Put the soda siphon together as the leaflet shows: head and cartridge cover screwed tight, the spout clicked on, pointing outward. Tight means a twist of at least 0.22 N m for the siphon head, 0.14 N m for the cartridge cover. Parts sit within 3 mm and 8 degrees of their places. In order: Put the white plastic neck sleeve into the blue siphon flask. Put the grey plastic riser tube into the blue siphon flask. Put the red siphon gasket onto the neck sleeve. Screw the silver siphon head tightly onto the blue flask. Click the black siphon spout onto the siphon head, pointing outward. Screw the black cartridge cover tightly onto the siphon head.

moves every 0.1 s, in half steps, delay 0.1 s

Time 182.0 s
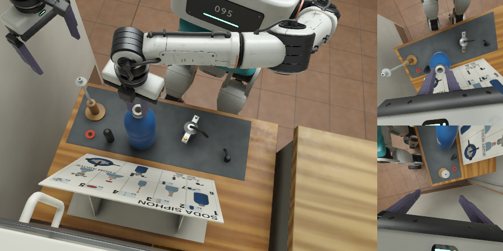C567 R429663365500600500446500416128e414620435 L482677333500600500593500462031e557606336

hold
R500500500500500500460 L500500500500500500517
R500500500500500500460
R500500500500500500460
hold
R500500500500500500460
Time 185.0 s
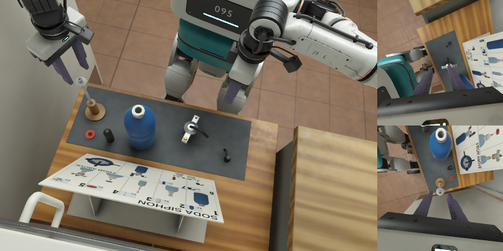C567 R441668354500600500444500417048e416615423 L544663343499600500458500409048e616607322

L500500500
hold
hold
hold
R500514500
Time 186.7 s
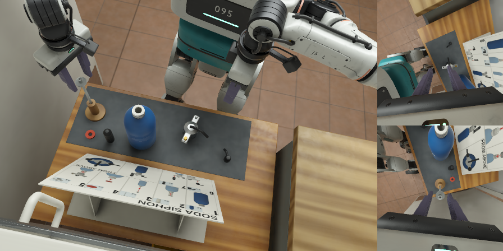C567 R442678353500600500444500417048e415618424 L544663343500600500458500409048e615607322

R500500500500500500460
R500500500500500500460
R500500500500500500467
hold
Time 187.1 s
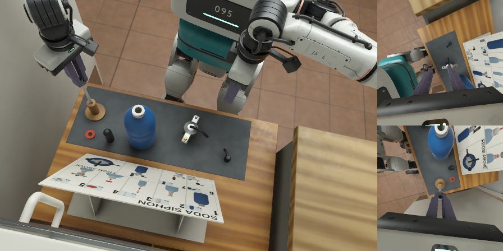C567 R442678353500600500444500417011e415618424 L544663343500600500458500409048e615607322

hold
hold
hold
R500498500
R500482500
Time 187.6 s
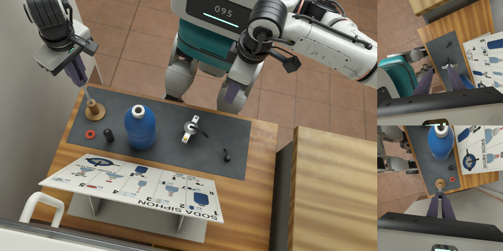C567 R442678354500600500444500417011e415618424 L544663343500600500458500409048e615607322

R500460500
R500434500
R500414500
R500400500
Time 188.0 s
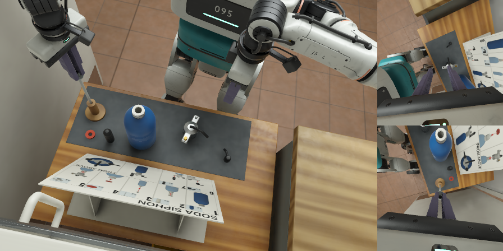C567 R441667353500600500444500417011e416615423 L544663343500600500458500409048e615607322

R502396499e523454486
R516398492e535438483
R533404483e550424478
R555422473e558426470
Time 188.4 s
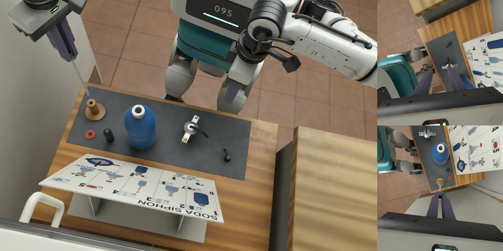C567 R444644352501600500444500417011e422605420 L544663343500600500458500409048e615607322

R575440462e557442458
R584452457e557456448
R587458454e560464445
R590460456e564468446
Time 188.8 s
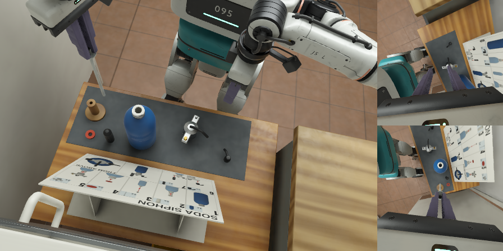C567 R461630344500600501444500417011e435591411 L544663343500600500458500409048e615607322

R586460457e567472449
R575466462
R560476470
R539494482
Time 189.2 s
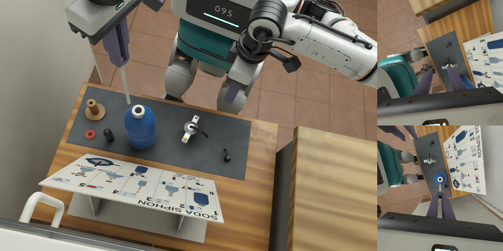C567 R479622335500600501444500417011e450585399 L544663343500600500458500409048e615607322

R518510491
R505510497
hold
R500500500
